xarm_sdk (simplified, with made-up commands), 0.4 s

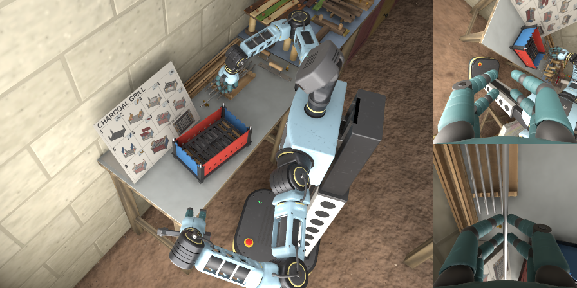R 423 -272 916, 20 -10 -97, -89 40 -23, 2, tips 19 -8 130, 19 10 130, -19 10 131, -19 -9 130. L 302 432 1100, 12 -63 -77, 14 -76 64, 20, tips 19 18 131, 19 -18 131, -19 -18 131, -19 18 131. Base. Camera 141 840 2157, 15 -54 -83, -95 -31 3
right.set_servo_cartesian([423.0, -272.3, 915.7, -166.9, -0.3, -114.6])
right.set_gripper_position(17)
right.move_thumb(18.8, -8.2, 130.2)
right.move_index(18.6, 10.2, 130.3)
right.move_middle(-18.6, 9.7, 130.6)
right.move_ring(-18.6, -8.7, 130.5)
left.set_servo_cartesian([301.8, 432.4, 1100.0, 140.3, -0.2, 11.0])
left.set_gripper_position(150)
left.move_thumb(18.6, 17.6, 131.4)
left.move_index(18.6, -18.3, 131.1)
left.move_middle(-18.6, -17.7, 131.0)
left.move_ring(-18.6, 17.7, 131.0)
base.move(0.0, 0.0, 0.0)

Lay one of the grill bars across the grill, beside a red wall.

right.set_servo_cartesian([442.3, -157.7, 954.7, -166.0, -0.3, -116.8])
right.set_gripper_position(0)
right.move_thumb(18.8, 3.7, 124.4)
right.move_index(18.6, -8.3, 121.3)
right.move_middle(-18.6, -9.6, 120.3)
right.move_ring(-18.6, 10.2, 120.2)
left.set_servo_cartesian([301.6, 432.7, 1100.1, 140.2, -0.2, 11.0])
left.set_gripper_position(153)
left.move_index(18.6, -18.4, 130.8)
left.move_middle(-18.6, -18.0, 131.1)
left.move_ring(-18.6, 18.0, 131.1)
base.move(0.1, 0.1, 0.0)
